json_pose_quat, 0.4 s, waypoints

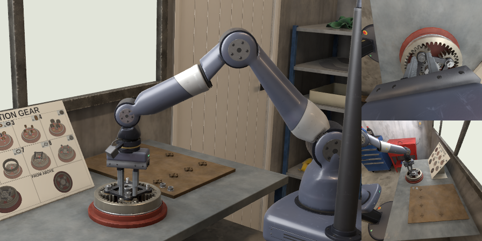R 495 332 87, 0 0 -100, 87 50 0, 27. Base. Camera -532 1414 673, 60 -76 -25, -78 -62 2
{"arm": {"position": [0.495, 0.332, 0.087], "rotation": [0.000, 0.502, 0.865, 0.001], "gripper": 0.027}, "base": [0.000, 0.000, 0.000]}

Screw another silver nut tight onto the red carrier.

{"arm": {"position": [0.495, 0.332, 0.086], "rotation": [-0.001, 0.115, 0.993, -0.001], "gripper": 0.000}}
